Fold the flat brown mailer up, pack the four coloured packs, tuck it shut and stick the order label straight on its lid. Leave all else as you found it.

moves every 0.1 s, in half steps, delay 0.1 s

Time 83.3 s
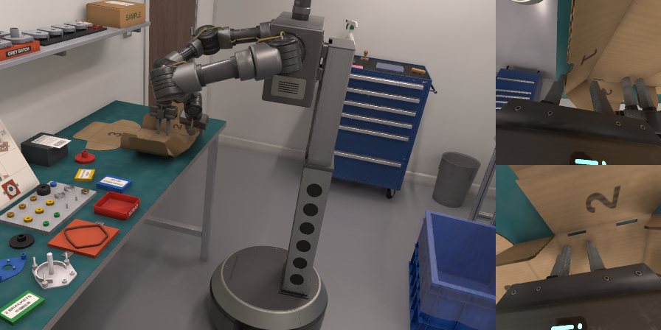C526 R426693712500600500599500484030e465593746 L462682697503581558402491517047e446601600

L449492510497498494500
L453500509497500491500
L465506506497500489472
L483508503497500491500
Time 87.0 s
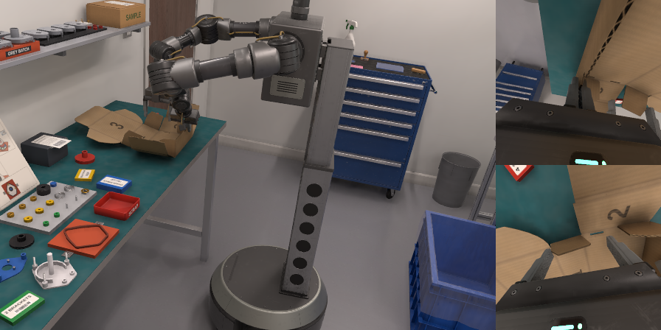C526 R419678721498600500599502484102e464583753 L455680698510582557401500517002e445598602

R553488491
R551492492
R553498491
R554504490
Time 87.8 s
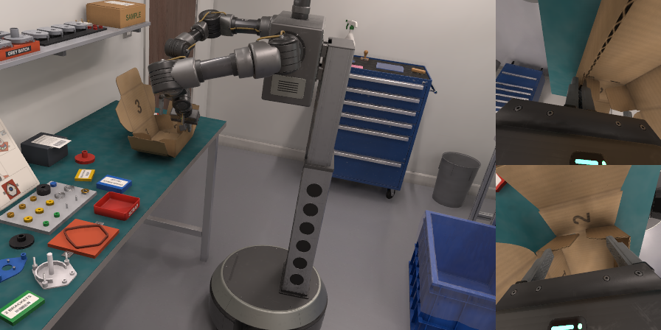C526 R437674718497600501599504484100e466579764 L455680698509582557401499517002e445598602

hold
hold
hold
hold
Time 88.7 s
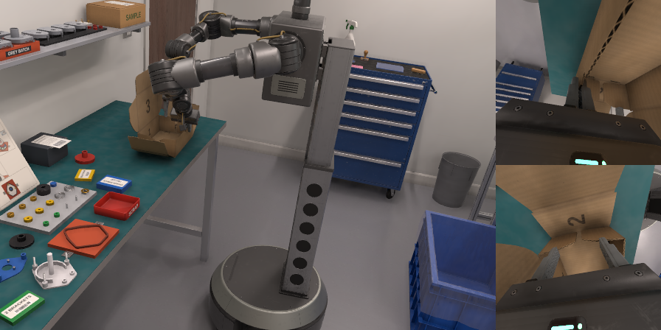C526 R438675717499600500599501484076e466580764 L455680698509582557401499517002e445598602

L497510503
hold
hold
hold
L495480486500500500530
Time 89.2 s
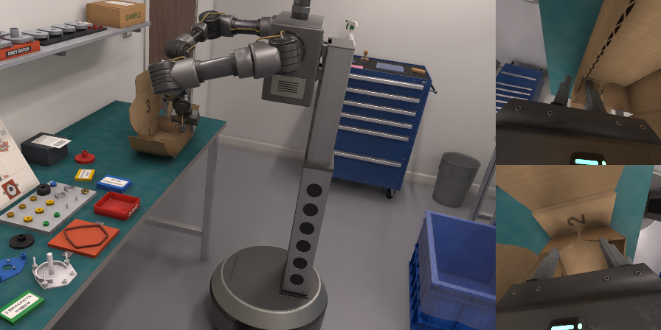C526 R438675717500600500599500484076e466580764 L455681698509582556401500516027e445598603

L489442457
L483418430497510511500e493422435
L478416413491528528500e494400442
L475422405484544541500
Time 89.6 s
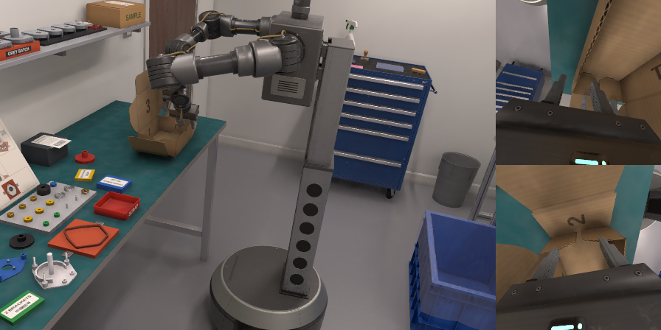C526 R438675718500600500599500484076e466580764 L454671691508583556402497518053e444590594

L474428403478552546500
L468434400475556549500
L462442395472560549500
L454460389469562546500e522424457
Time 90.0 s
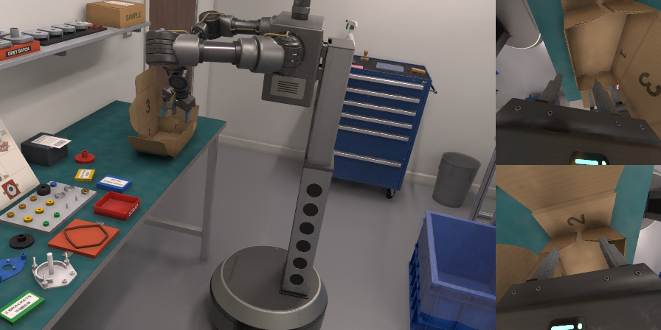C526 R438675717500600500599500484076e466580764 L449656671497590543418473551057e445569584

L444486387467562543500e523444455
L436508384464562540500
L433522387463562536500
L430530390461560532500
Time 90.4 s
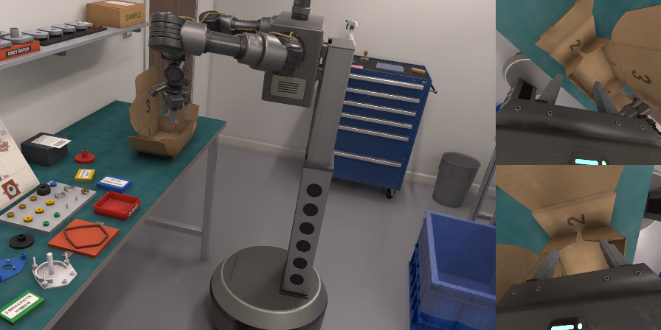C526 R438675717500600500599500484076e466580764 L439651648483595527458468585057e450558574

L430532390460558530500e515502469
L435546401461554526500e512524469
L444568418467546521500e506556475
L460588447476530512500
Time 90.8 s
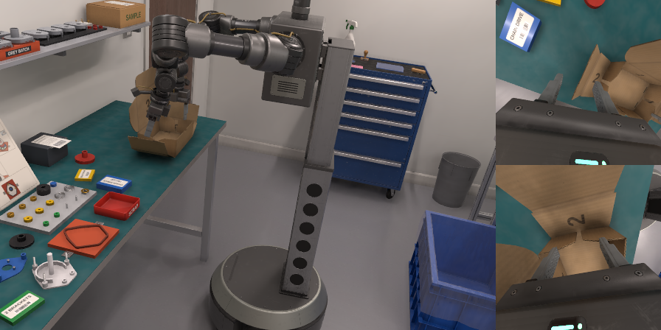C526 R438675717500600500599500484076e466580764 L425658626470595511502489599057e453560567

L475592477
L487580498497504503500
L494558506
L496536504
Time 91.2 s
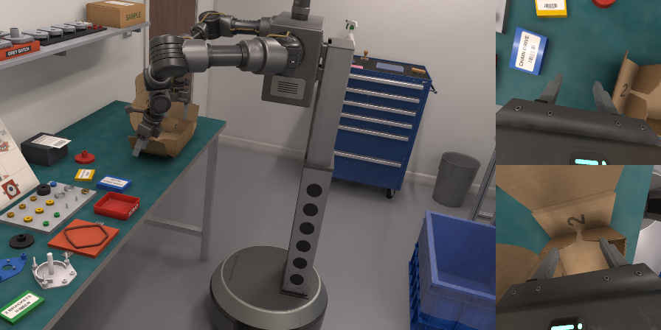C526 R438675717500600500599500484076e466580764 L420675619466594505516500599057e453573566

R500516503
hold
hold
hold
hold
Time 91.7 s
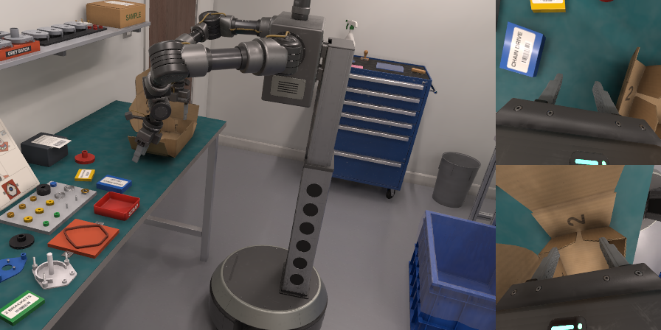C526 R438675717500600500599500484076e466580764 L420679619466594505516500599057e453576566

L494504503
hold
hold
L497502503
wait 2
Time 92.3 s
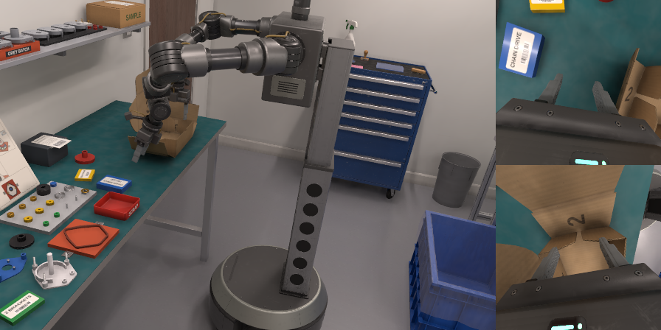C526 R438675717500600500599500484076e466580764 L419679619466594505516500599057e452576567

L501472535
L504444568
L505428584
L508432581e473448570
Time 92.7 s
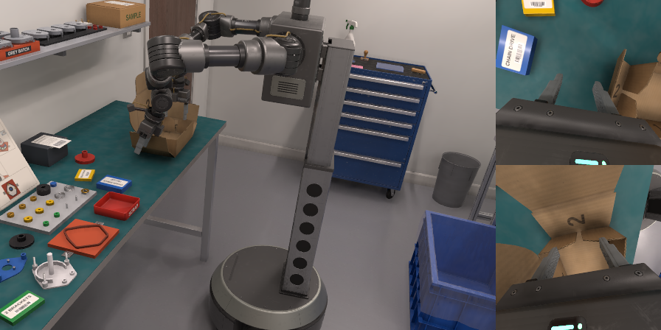C526 R438675717500600500599500484076e466580764 L420672628466594506516500599057e450573571

L510448582507500499500e481458558
L511466589516500496500
L512488599526500495500
L514506601530500493500
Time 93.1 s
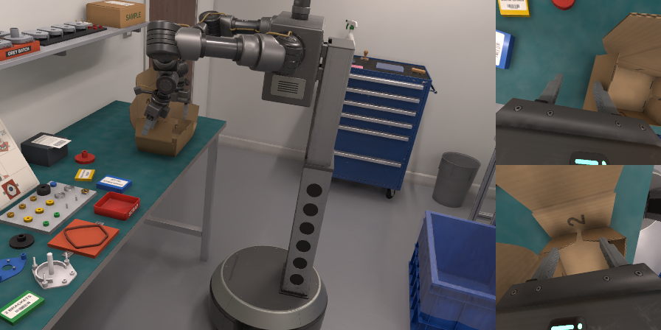C526 R438675718500600500599500484076e466580764 L423662645467594512516493598057e446565583

L512528594533500494500
L508542581533500494500
L506554558527500496500
L502558540516500499500e501556501
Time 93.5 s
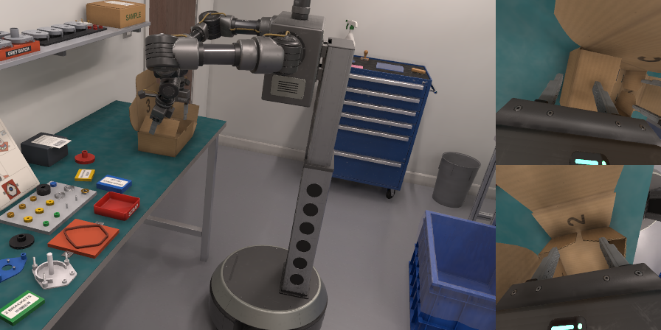C526 R438675718500600500599500484076e466580764 L426668663471590532515471595057e445575585

L501558521504500499500e500544517
L498554507494500500485e497530525
L496550496483500503500
L496542490476500504471
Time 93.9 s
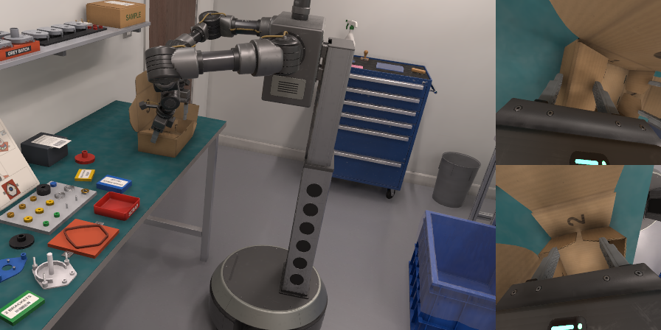C526 R438675717500600500599500484076e466580764 L426678666470590533515470594052e445584588

L496532490470502504500
L499532496472502502490
L495526491473500504490
L495524491476500504490
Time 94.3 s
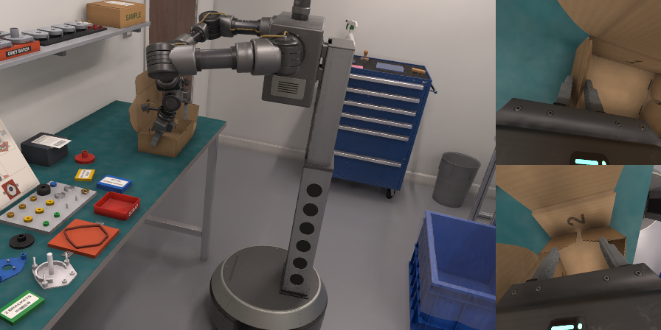C526 R438675717500600500599500484076e466580764 L426683663467593515516490598021e443584599

L492528491483500503500
L490530496492500500500
L490524496
hold
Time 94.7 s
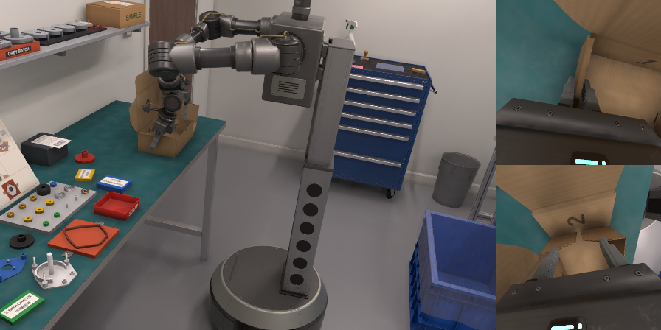C526 R438675717500600500599500484076e466580764 L425686662466594506517500599014e442585608

hold
hold
hold
L494508497
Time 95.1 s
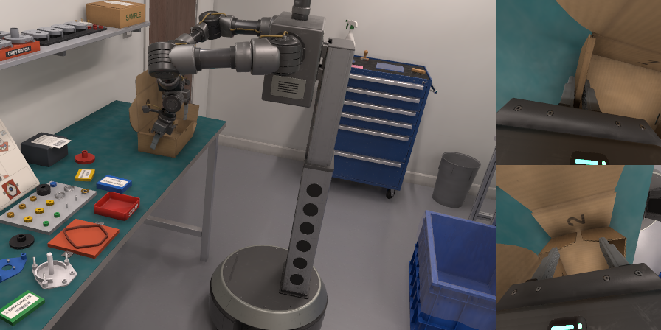C526 R438675717500600500599500484076e466580764 L425687662466594506516499599014e442586608

hold
hold
hold
L493514496497500500497
